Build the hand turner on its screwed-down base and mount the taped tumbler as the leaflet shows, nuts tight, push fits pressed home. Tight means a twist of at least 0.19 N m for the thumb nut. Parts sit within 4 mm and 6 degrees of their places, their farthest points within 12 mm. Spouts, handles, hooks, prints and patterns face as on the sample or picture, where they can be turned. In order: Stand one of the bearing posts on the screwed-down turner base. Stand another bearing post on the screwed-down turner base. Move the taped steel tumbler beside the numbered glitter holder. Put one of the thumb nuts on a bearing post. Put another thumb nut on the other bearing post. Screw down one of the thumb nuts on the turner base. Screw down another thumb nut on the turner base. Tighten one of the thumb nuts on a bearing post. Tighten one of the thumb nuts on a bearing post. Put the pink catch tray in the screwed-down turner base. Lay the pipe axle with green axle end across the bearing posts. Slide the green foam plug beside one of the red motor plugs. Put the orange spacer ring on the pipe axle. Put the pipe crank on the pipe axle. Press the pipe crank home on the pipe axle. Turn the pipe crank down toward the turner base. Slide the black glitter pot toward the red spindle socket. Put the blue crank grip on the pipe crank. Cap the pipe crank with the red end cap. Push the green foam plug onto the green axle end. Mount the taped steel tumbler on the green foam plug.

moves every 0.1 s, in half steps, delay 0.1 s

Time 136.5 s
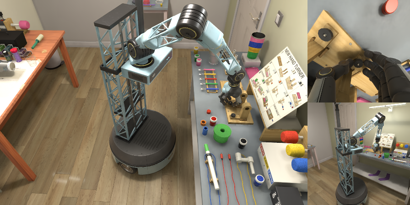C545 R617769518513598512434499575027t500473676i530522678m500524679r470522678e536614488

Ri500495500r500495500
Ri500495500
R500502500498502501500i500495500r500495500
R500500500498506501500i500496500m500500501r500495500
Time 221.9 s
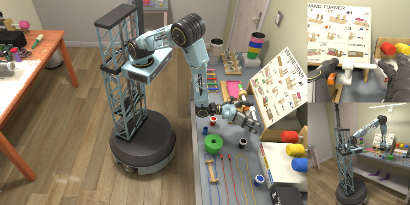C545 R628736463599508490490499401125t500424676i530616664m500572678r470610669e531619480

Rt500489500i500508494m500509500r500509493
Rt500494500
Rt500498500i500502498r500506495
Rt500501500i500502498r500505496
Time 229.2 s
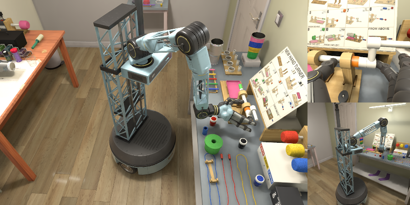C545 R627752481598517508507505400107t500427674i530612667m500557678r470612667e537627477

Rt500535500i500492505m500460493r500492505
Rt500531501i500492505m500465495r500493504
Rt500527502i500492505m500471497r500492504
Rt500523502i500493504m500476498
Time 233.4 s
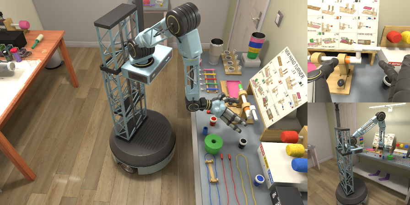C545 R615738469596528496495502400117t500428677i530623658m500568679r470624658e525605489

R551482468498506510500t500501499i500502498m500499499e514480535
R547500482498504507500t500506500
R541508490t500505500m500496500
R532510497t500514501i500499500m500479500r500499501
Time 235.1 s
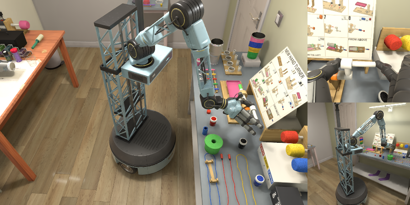C545 R629736463594534493492500400096t500437676i530624658m500557678r470622660e530605493

Rt500508501i500493506m500484500r500495504
Ri500493506r500492506
R498500501t500511500i500494505m500482499r500491507
R491500502500500503500i500494504r500492506
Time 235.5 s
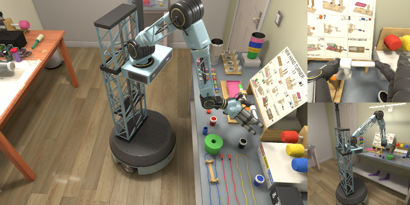C545 R629736463594534493492500400093t500438676i530615665m500555678r470615665e530605492

R483500504501500507500r500492505
R470502504500500510500i500497502r500496503
R460508505502500512500r500497502
R457516504502500512500r500496502
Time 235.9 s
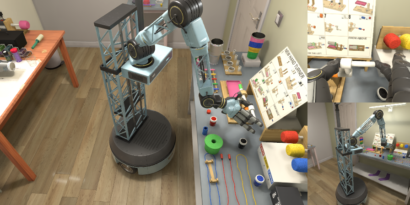C545 R625736463592538492492500400093t500439676i530605672m500555678r470608670e527602494

R458522506500500513500r500499500
R463530505501500514500r500499500
R468534505501500514500r500496502
R475538505501500514500
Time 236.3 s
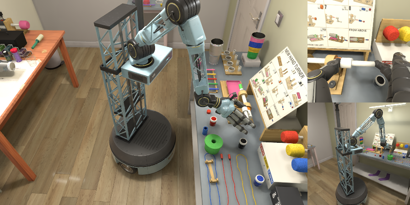C545 R617741464589545492492500400093t500439676i530605672m500555678r470605671e526601495

R483544504501500514500r500494503
R490546503501498514500
R495548504501500514500r500496502
R504548502501500514500
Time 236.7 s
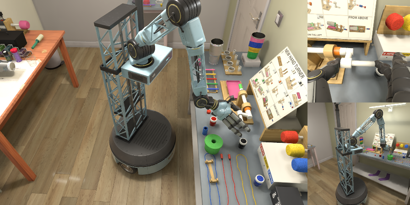C545 R613749464585553493492500400093t500439676i530605672m500555678r470599675e528603493

R511546501501500514500r500497501e531520500
R521544501501500514500
R526540500501500514500
R524532501502500512500r500499500
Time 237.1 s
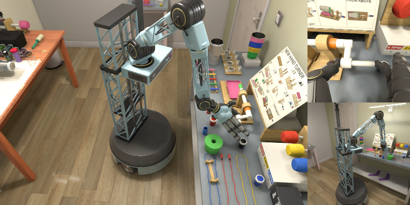C545 R615758464579560493492500400093t500439676i530605672m500555678r470596676e534607493

R520522499502500509500
R513512500
hold
hold
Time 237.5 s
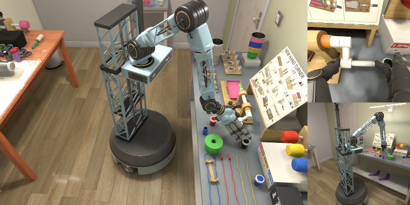C545 R618762464577564494492500400093t500439676i530605672m500555678r470595676e536609493

Rt500507500i500502499m500486499
Rt500503500i500501500m500495500
Rt500499500m500501500
hold
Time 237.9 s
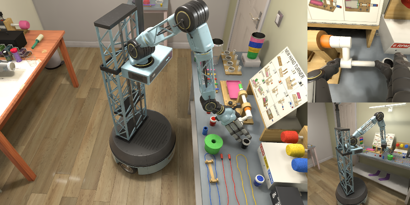C545 R618762464577564494492500400095t500438676i530606672m500556678r470595676e536609493

Rt500499500
Rt500499500m500501500
Rt500497500m500502500
Rt500493500i500507495m500508500r500510495
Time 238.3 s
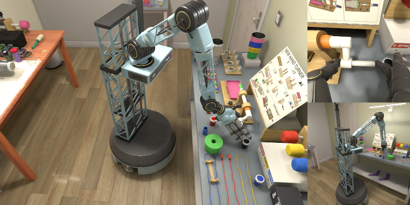C545 R619762464576564494492500400097t500438676i530605672m500558678r470595676e536609493

Rt500491500m500510500r500517491
Rt500494500i500513490m500507500r500517491
Rt500498500i500511492r500516489
Rr500514490
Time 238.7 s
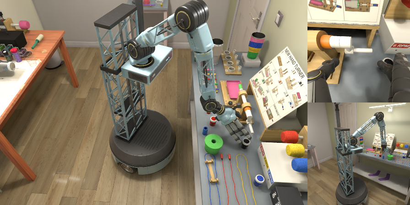C545 R619762464576564494492501400113t500430676i530611668m500566678r470613666e536609493

Ri500514489r500511491
Ri500510492
Ri500508493r500502498
hold
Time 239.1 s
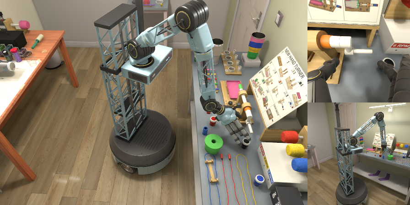C545 R619762464576564494492501400112t500431676i530623659m500566678r470620661e536609493

R494494499t500502500m500498500
R476480499498502501500t500505500m500494500
R463466496496504508500t500508500m500491500
R473470483489512525500t500511500m500489500
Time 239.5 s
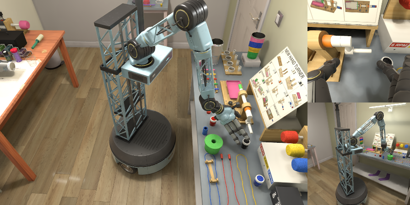C545 R614759463575565492490499400103t500435676i530625657m500561678r470622660e533605495

R495484468481522539500t500509500m500489500e522454583
R512494461483526548500t500507500m500488500e532468580
R514496463491524549500t500505500m500488500e525482552
R511494457498524548500t500506500m500488500e518496524
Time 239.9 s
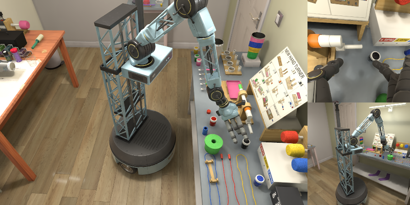C545 R614757457552582476478486403081t500443676i530625657m500548678r470622660e536598507

R510498458501522546500t500507500m500495500e509510495
R511498463506518539500t500509500m500495500e491522461
R509498467514512533500t500510500m500497500e483530442
R508494465517510527500t500501500m500498500e491534445
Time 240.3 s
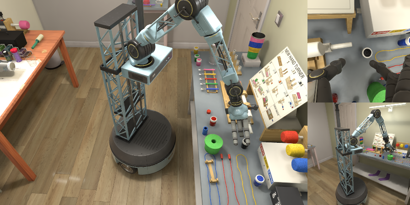C545 R615757449525594476470484406066t500452676i530625657m500541678r470622660e535601502

R509496470519510526500t500503499i500498501m500492499r500502498e506538456
R509498467523508528500t500502500i500499500m500499500r500503497e517548458
R508500457533506530500t500505500i500500499e526566447
R507500461533504525500t500505500i500502499e526564453
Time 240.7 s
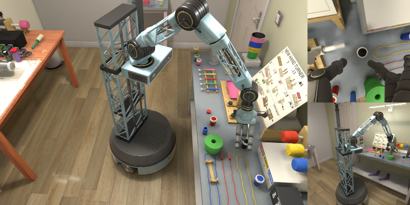C545 R616756443506599491467494406059t500455676i530623658m500538678r470621660e538611493

R505500478t500501500m500498500e516540472
Rt500504499i500497503m500492498r500501499
Rt500501500i500499501m500499500r500504497
Rt500502500i500501499m500503500r500505496
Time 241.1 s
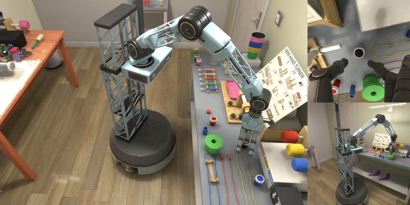C545 R617756440501600500467500406052t500458675i530621660m500534677r470621661e539616489

Rm500505501r500504496
Ri500502498
R500500500i500502498r500501499
R503504500500496497500
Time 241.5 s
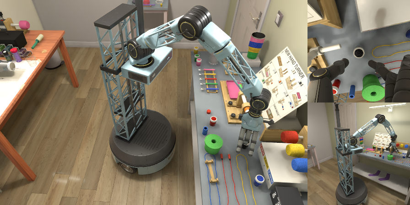C545 R617756440501600500467500406056t500459676i530623659m500538678r470621660e539616489

R509508498499488493500r500505496
R512514495497480487500i500503497
R516520494496476483500r500502498
R515528493496476483500
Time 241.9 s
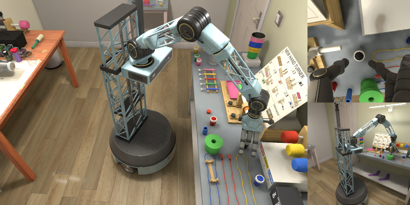C545 R619759439508600499478500402056t500459676i530623659m500538678r470625656e537616486

R512534495497480487500
R506540498
R503536500
R501526502
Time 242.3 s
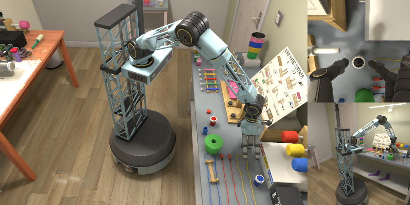C545 R621766439513599498487500401056t500459676i530622659m500538678r470625657e537621482

R500512500
R498502501
hold
hold
hold
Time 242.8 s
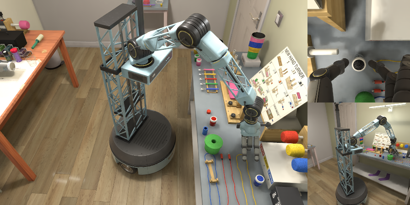C545 R621768439514599498486500401056t500459676i530622659m500538678r470625657e537621482

R500500500t500503500i500502498m500497500
Rt500507500m500493500
R499500498t500510500m500490500
Rt500512500i500503497m500489500
Rt500502500i500503497m500497500r500499501
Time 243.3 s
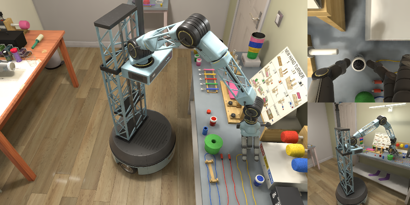C545 R621768438514599498486500401039t500467676i530621660m500530678r470625657e537621482

Rt500505499i500501499m500492498r500495504
Rt500507498i500497503m500487496r500493506
Rt500509497i500493505m500486495r500493506
Rt500510497i500492506m500486496r500492506
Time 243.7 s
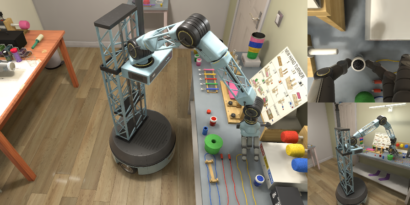C545 R621768438514599498486500401036t500468676i530617663m500527677r470619662e537621482

Rt500510497i500492506r500492506
Ri500492505r500492506
Ri500492505r500492505
Ri500495503r500492505
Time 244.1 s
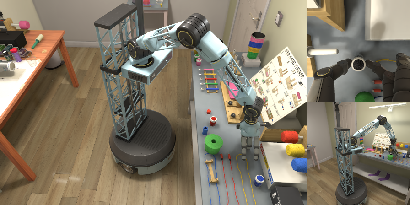C545 R621768438514599498486500401035t500469675i530607670m500528678r470610668e537621482

Ri500494503m500486496r500492505
R500494497i500494503r500492505
R501490489
R503490472i500495502r500496502
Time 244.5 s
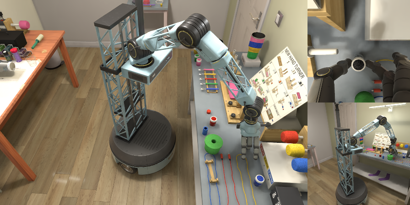C545 R621767438514599498486500401035t500469675i530601674m500528678r470601674e537621482

R504496461i500495502
R506502456
R504504463i500497501r500499500
R502506477
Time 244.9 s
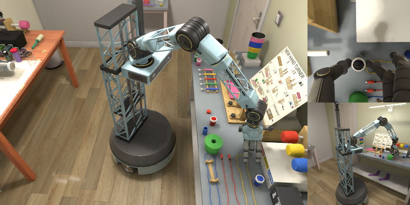C545 R622767430513599498486500401035t500469675i530596676m500528678r470599675e536625479

R501506489499500498500r500498501
R500508500r500497501
hold
hold
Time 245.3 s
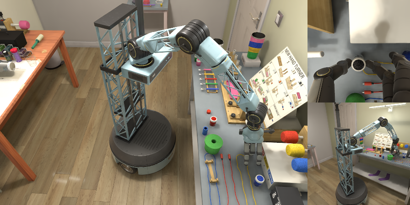C545 R622768429514599498486500401035t500469675i530595676m500528678r470595676e537626478

hold
Rt500505499m500493498
Rt500501500m500499500
Rt500499500m500501500
Rt500499500
Rt500499500m500501500
Rt500499500
Rt500495500i500502499m500505500r500502499
Rt500490500i500514493m500509500r500515492
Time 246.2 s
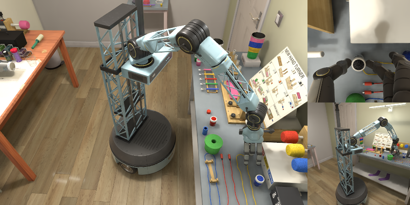C545 R622768429514599498486500401041t500467676i530595676m500531678r470595676e537626478

R500486500502502499500t500492500i500520489m500508500r500517491
R496450501502502496500t500495500i500517490r500516490e473472502
R485416504504510489500i500515489r500516489e449442511
R462406513510524474500i500512491r500513490e417414516
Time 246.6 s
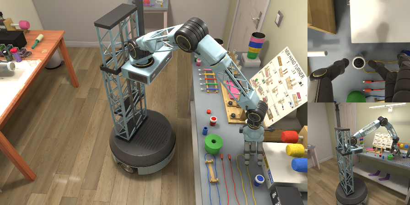C545 R621760429517599499484501401056t500459676i530615665m500538678r470614665e532620479

R443418521515536462500i500509493r500510492e393406515
R429438527514542460500i500505496e388414515
R429454533510544465500i500502498r500505496e392430514
R429464540510542471500e394442512
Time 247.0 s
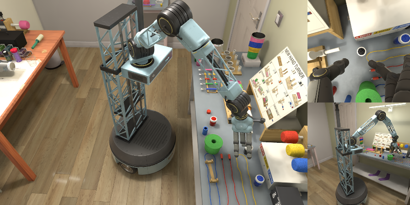C545 R609746434541591498460515410056t500459676i530624658m500539678r470621660e512603483

R426470545507546474500r500504497e399448516
R420476551505550478500r500501499
R417482560502554480500
R414492566499560486500
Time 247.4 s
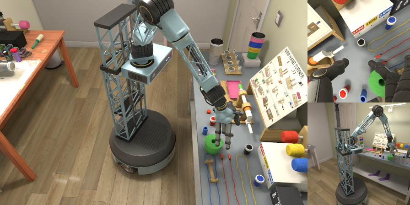C545 R594741444552584484436526428056t500459676i530624657m500539678r470624658e493593488

R409500572495566488500e457464538
R418512573492568496500r500502498e500470541
R428522567487566503500
R443530560485564507500
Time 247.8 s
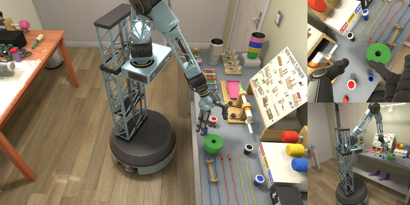C545 R577742457542580458411527463056t500459676i530625657m500539678r470623659e491587495

R461534550483556511500r500503497e592516507
R472534539483548514500e597532492
R481536531483544517500e605544489
R489538527481544518500e616554490
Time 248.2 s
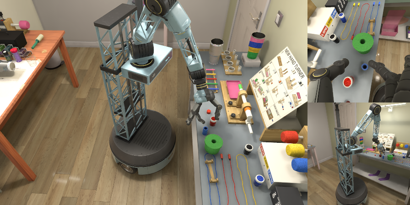C545 R569749465518577438402517493056t500459676i530625657m500539678r470623659e508592495

R499540524480542519500e625568488
R507542518479540522500
R510542515479540522500
R513540513479536522500
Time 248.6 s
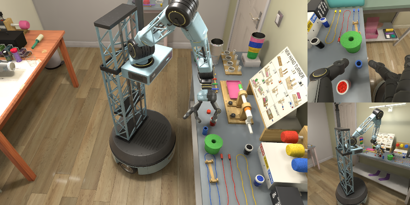C545 R567756469489568428402505520056t500459676i530625657m500539678r470622659e531605493

R515536509481530518500
R512524505489520512500
hold
R500502500498502501500
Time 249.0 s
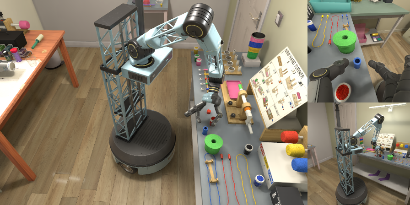C545 R569761471472560426406498534056t500459676i530625657m500539678r470622659e544616493

hold
R504502499
R503512495t500503500m500497500r500502498
R504536486500498500500t500505500m500495500
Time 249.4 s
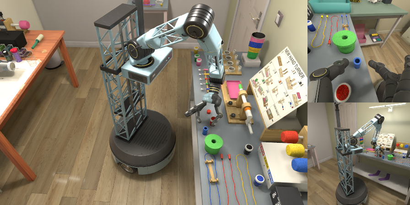C545 R569761470472560425406498534056t500459676i530625657m500538678r470622659e545617493

R502554477
R497556477t500501500m500499500e516548472
R495540481t500503500i500499502m500495499r500502498
R495526488t500501500i500501500m500499500r500503497
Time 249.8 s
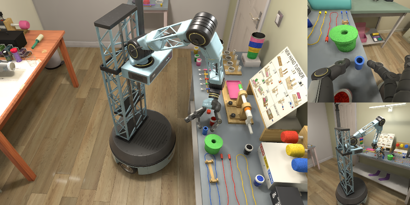C545 R569771466472560425406498534048t500463676i530625657m500534678r470621660e548626488

R499514496t500502500i500499501m500497500
Rt500506499i500497502m500492499r500501499
Rt500501500i500500499m500499500r500504496
Ri500501499m500502500
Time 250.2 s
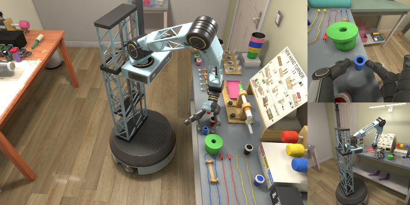C545 R569773465472560425406498533038t500467675i530622659m500528677r470620661e549627488

Rm500504501
Rt500501501m500499501
Rt500505500m500494500
Rt500508500m500490500
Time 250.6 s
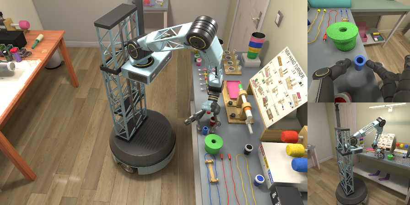C545 R569773465472560425406498533040t500467676i530625657m500530678r470620661e549627488

Rt500511500m500489500
Rt500505500m500499500
Rt500504499i500498502m500494498r500504497
Rt500508497i500493506m500486494r500500499
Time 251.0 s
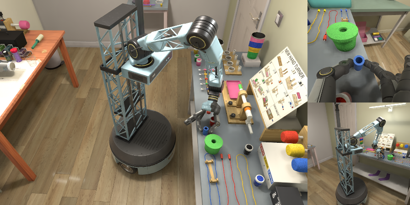C545 R569773465472560425406498533026t500474676i530624657m500524678r470620661e549627488

Rt500513495i500493506m500477491r500496503
Ri500492506m500479492r500492506
Rt500513495i500492506r500492506
R499486498500500497500t500513496i500492506r500492506
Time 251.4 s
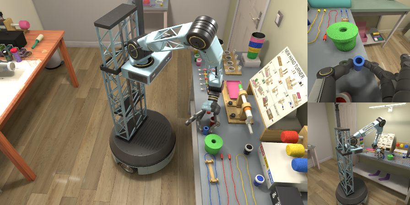C545 R569773465472560425406498533023t500475675i530615664m500521677r470615665e549627488

R499460498502500496500i500492505r500492505
R503436497507498486500i500492505r500492505
R506428495517496473500i500492505r500492505
R506428492524494462500i500492505r500492505
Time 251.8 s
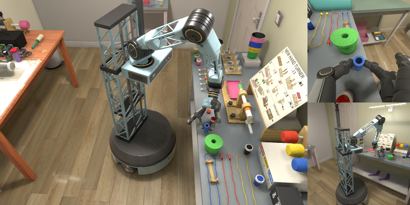C545 R570763465479566428405505532023t500475675i530606671m500521677r470605671e538614490

R511432488527494457500i500492505r500492504e362396505
R518438488528492459500e363410509
R521442485528490459500e369420517
R524442482529490460500i500499500r500496501e385424533
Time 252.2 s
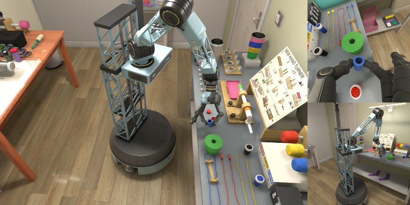C545 R573751463503580440408526530023t500475675i530598675m500521677r470597675e513596492

R533444480532486460500e395436532
R543446477534484462500e403454523
R545450473534482462500i500498500e410472510
R539462475529484469500e436486501
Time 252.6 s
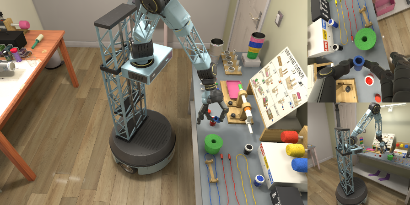C545 R581740459530586459415543529023t500475675i530597675m500521677r470594676e494586497

R530476480519486479500i500497501
R524490485515490487500
R523492487512490490500
R524492488512490490500e485510481
